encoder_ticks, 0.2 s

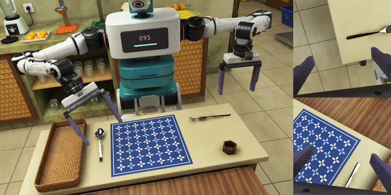R joints 75 66 -67 118 87 -66 24, 488 -188 136, 37 43 -82, 50 -84 -21, 128. L joints 66 91 -53 132 -81 99 -138, 298 370 124, 0 0 -100, 0 -100 0, 128. Torso joints 281. Base. Camera 1141 -35 694, -83 2 -55, 7 99 -8
2897,2797,1282,3394,3041,1300,2324,128,2794,3086,1445,3550,1125,3174,474,128,281,0,0,2048

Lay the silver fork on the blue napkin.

2967,2756,1225,3380,3077,1183,2428,128,2793,3087,1444,3550,1124,3172,473,128,282,0,0,2048
